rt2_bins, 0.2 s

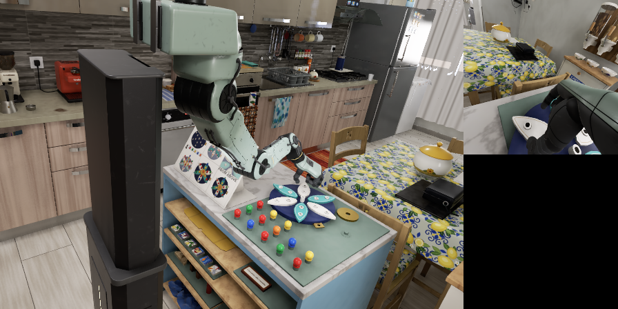R 803 228 73, 22 20 -96, 68 -74 0, 46, tips 20 12 146, 20 101 149, 8 53 85, -13 50 75. Base. Camera -307 -632 812, 55 72 -43, 82 -56 11

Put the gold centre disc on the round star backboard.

0 133 107 140 123 135 149 125 128 123 128 128 137 128 128 127 129 128 127 129 128 128 128
